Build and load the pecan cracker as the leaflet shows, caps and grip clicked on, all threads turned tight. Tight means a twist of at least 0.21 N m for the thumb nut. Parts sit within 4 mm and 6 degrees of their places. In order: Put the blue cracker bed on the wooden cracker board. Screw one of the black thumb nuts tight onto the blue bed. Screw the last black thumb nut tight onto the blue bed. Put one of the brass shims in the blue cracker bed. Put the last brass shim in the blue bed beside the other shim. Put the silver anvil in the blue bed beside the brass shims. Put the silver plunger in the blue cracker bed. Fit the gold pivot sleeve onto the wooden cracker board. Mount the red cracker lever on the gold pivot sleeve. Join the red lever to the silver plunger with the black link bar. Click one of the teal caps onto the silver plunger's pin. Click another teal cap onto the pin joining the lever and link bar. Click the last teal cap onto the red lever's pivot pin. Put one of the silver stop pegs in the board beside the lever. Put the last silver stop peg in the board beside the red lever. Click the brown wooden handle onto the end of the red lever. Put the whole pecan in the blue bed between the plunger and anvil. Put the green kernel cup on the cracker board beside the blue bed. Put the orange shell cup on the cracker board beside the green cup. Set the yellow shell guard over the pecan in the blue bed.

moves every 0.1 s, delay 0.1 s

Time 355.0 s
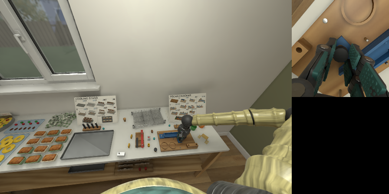C536 R573693369500600501449500586025e661571317

R498499500500551500500
R498499500500551500500
R499499500500552500500
R499499500500552500500
R499499500501551500500e502505497
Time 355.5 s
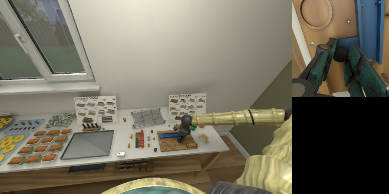C536 R573693368501600500552500586024e662572317

R499499500501550500500
R499499500501551500500
R499499500501551500500
R499499500501550500500
R499499501500551500500
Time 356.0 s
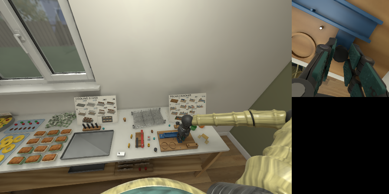C536 R573693368500600500600500507024e662573316

R499499501500551500500
R499499500501551499500
R499499500501551499500
R499499500500550500500
R500499500500550500500
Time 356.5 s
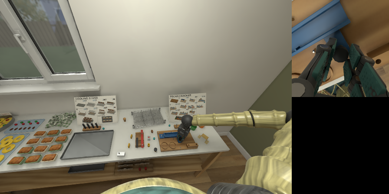C536 R573693368500600500569500428024e662574316

R500499500500551500500
R500499500500549499500
R500499500500542499500
R500499500500532500500
R500499500500518500500
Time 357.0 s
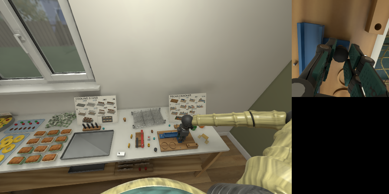C536 R573693368500600500489500401024e663574316

hold
hold
R500499500500500499517
hold
hold
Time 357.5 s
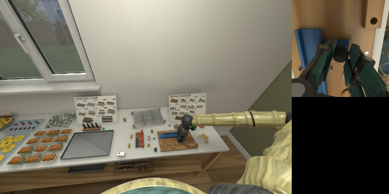C536 R573693369500600500479500402033e663574316

hold
hold
R499500499500491500500
R499500499500478500500
R499500500500465500500
R499500500500456500500
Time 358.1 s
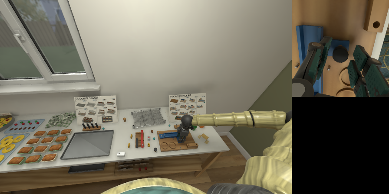C536 R573693368500600500502500400042e662574316

R500499500500451500500
R500499500500450500500
R500500499500450500500
R499499499500449500500
R499499500499449500500
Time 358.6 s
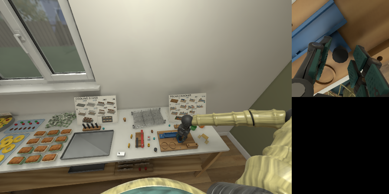C536 R573693369500600501576500434042e662573317

R499500500499450500500
R499500500500450500500
R500499499500449500500
R500499499500449500500
R499499500500450500500
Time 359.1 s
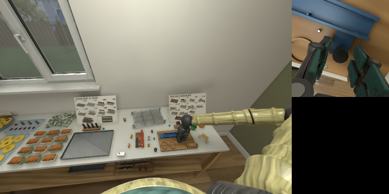C536 R573693368501600500597499525042e661571318

R499500500500450500500e504510496
R499500500500449500500
R501500499499447500500
R500499500500449500500
R499500500500450500500
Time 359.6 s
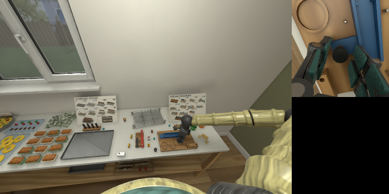C536 R573694369500600500534500594042e661572317

R499499499500450500500
R500499499500449500500e500499500
R500500500500449500500
R499500500500450500500
R498499500500450500500
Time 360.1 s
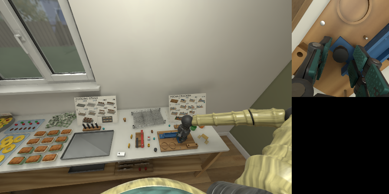C536 R573694368500600501442500581042e661571318

R499499500500449500500e498499502
R500499500500449500500
R500500499500450499500
R499500499500450499500
R499499500500449500500
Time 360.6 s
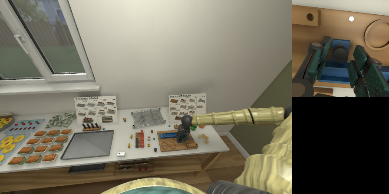C536 R573694369500600501400500499042e660569319

R500500499499452500500e499499501
R500499500500460500500
R500500500500471500500
R499500500500486500500
hold
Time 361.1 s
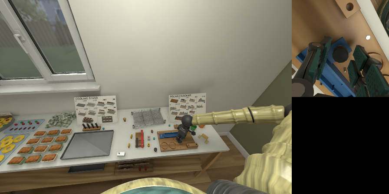C536 R573694368500600501431500428042e660567320

hold
R500499499500500500475
hold
R499499500
hold
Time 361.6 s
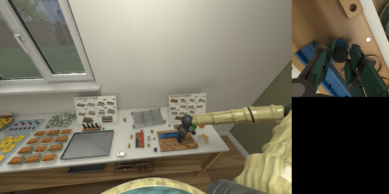C536 R573694368500600501433500425025e660567320

R499499500500505500500
R499499500500517500500
R499499500500531500500
R499499500500542500500
R499499500500548500500
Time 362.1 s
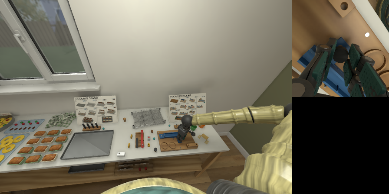C536 R573694368500600500417500445024e660568320

R499499500500550500500
R499499500500551500500e502507497
R499499500500551500500
R499499500500550500500
R499499500500550499500
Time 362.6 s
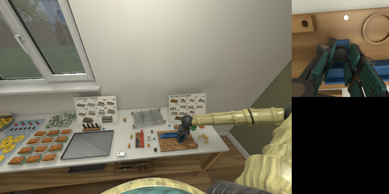C536 R573694368500600500410500544024e661571318

R499499500500551499500
R499499500500551500500
R499499500500551500500
R499499500500550499500e502505499
R499499500500550499500
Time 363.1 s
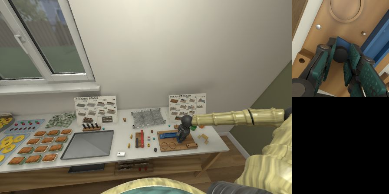C536 R573694368500600500485500599024e661572318

R499499500501551500500
R499499500501551500500
R499499500501550500500
R499499500501551500500
R499499500501551500500
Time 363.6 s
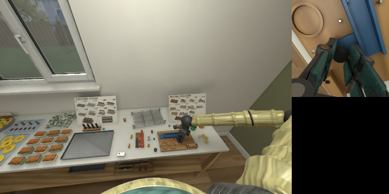C536 R573695368500600500566500576024e662574317

R499499500501550499500
R499499500501550499500
R499499500501551500500
R499499500501551500500e502504498
R499499500500551499500
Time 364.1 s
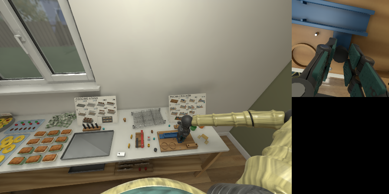C536 R573695368500600500599500489024e662574316

R499499500500551499500
R499499500500550499500
R499499500500550499500
R499499500500551499500
R499499500500549500500
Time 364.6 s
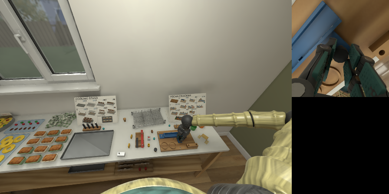C536 R573694368500600500547500412024e663575316

R499499500500542500500
R499499500500533499500
R499499500500519499500e500503498
R499499500500507500500
hold
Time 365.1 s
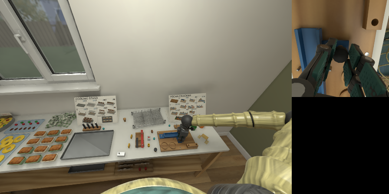C536 R573694368500600500481500402024e663575315

hold
R499499500500499500517
hold
hold
hold
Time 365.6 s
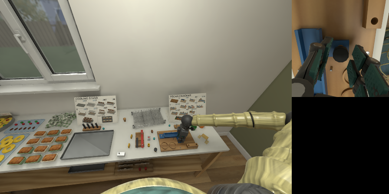C536 R573694369500600500480500402042e663576315

R500500499500493500500
R500500499500480500500
R499500500500466500500
R499499500500456500500
R500499500500451500500
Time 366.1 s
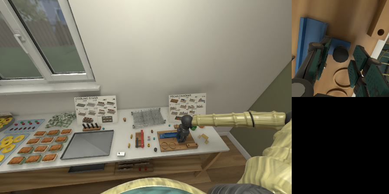C536 R573694369500600500527500404041e663575316

R500499500500449500500
R499500499500448500500
R499500499500449500500
R499500500500449500500
R500499500500449500500e501500500
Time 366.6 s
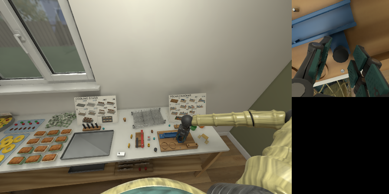C536 R573694368500600500591500459041e662574316

R500499500500449500500
R500500499500449500500
R499499500500449500500
R499499500499449500500
R499500500499449500500e500500502
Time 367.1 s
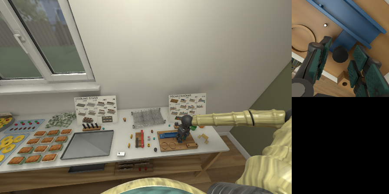C536 R573694369500600500580500561041e662573317

R500500499500449500500
R500500499500449500500
R499499500500449500500
R499499500500449500500
R499499499500449500500
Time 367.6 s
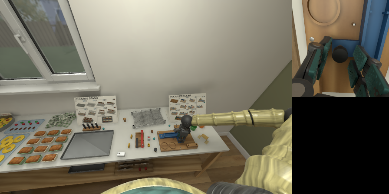C536 R573694369500600500504500600041e661572317

R500500499500449500500
R500500500500454500500
R499499500500462500500e499500501
R499499500500475500500
R500500499500489500500
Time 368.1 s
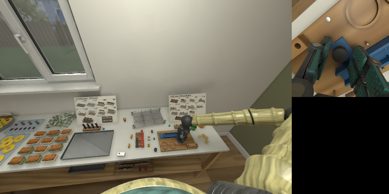C536 R573694368500600501427500568041e661571318

hold
R499499500500500500475
hold
hold
hold
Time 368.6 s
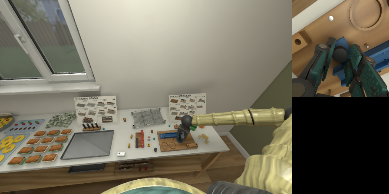C536 R573694368500600501425500566025e661571318

hold
R499500500500509500500
R499500500500521500500
R499500500500534500500
R499500500500544500500
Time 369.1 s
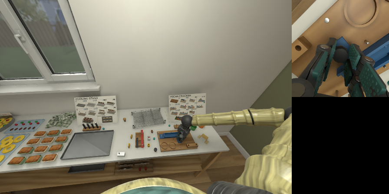C536 R573694369500600500441500581024e661571318

R500500500500549500500
R500500500500550500500
R500500500500551499500e502505499
R499500500500551499500
R499500500500551500500
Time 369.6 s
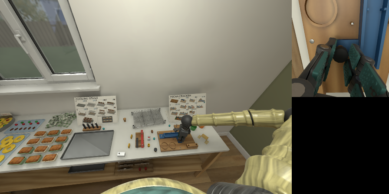C536 R573694369501600500531500595024e662573317

R499500500501551500500
R500500499501551500500
R500500500501551500500
R499500500500551500500
R499500500500551499500
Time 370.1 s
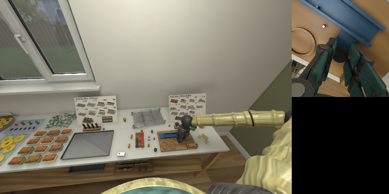C536 R573694369500600500598500519024e662574317

R499500500500550499500
R499500500500550500500
R499500499500546499500e501503498
R499500499500538499500
R499500500500525500500
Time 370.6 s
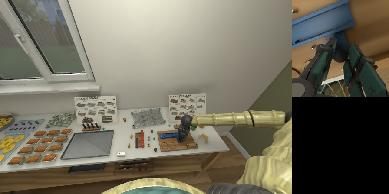C536 R573694368501600500578500438025e662574316

R499500500500511500500
hold
hold
R500500500500513500500
R500500500500525500500
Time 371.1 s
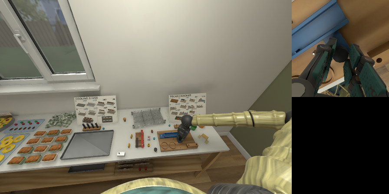C536 R573694368500600500571500429024e662574316

R500500500500529500500
R499500500501528500500
R499500500501518500500
hold
hold
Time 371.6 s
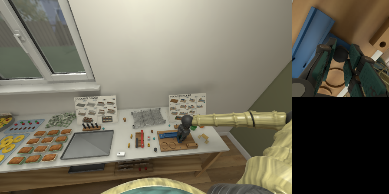C536 R573694368500600501537501407024e663575315

R500500500500513500500
R500500500500525500500
R500500500500529500500
R499500500500528500500
R499500500500518500500
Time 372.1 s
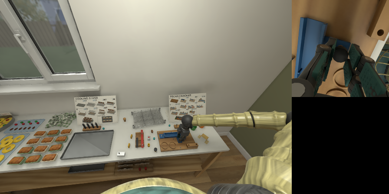C536 R573694369500600501504501400025e663575315

hold
hold
R500500500500501500517
hold
hold
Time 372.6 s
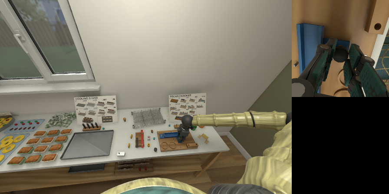C536 R573694369500600500493500400038e663575315

hold
hold
hold
R499491499500499500511
R498482499500496500500
R493478497500491500500
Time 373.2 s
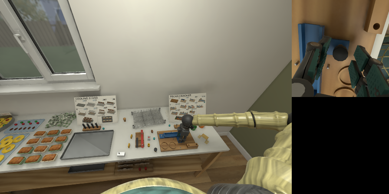C536 R573691368500600500495500400052e663575314

R487479495500485500500
R481484493500482500500
R477488492500482500500
R476492490500482500500e492497516
R475495490500481500500e489498518
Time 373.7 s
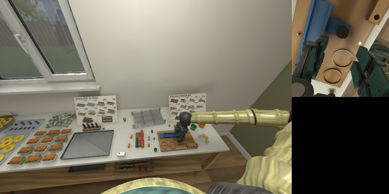C536 R564682365500600501524501403052e663573315

R475498489499482500500e487497521
R474498490500482500500
R474499490500482500500
R474499490500482500500
R474500489500481501500
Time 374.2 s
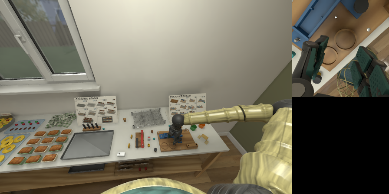C536 R551682359500600500556500417052e656572327

R474500489500481501500
R475501490499482500500
R475501490499482500500
R475502490500482500500
R475503489500482500500
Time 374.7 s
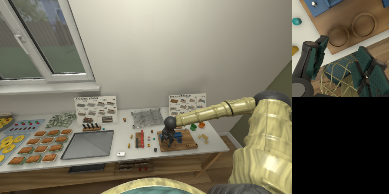C536 R537683353500600500581500442052e644569340

R475504489500482500500
R475505490500482501500e477501521
R475506490500482501500e475502521
R477508490500482500500e471503522
R479512492500482500500
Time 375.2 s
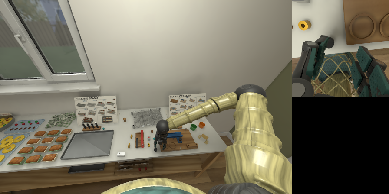C536 R522686347500600500597500477052e626569356

R483516493500483500500
R490514495500487500500
R496511497500491501500
R499505499
R499501500500499500500
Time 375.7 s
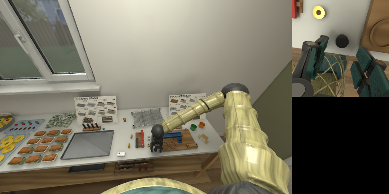C536 R517693345500600500600500498052e618571361

hold
hold
R500505503500501500487
R500511507
R500516508
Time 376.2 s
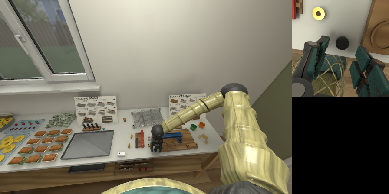C536 R517695347500600500600500497039e617572362

R499517507
R499514504
R500509501
R501505499
R500502499
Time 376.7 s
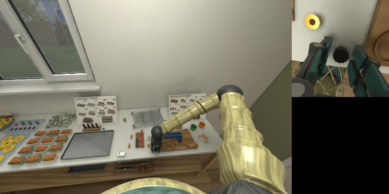C536 R517702348500600500600500498039e615575363

hold
R499500500500500500478
hold
hold
hold
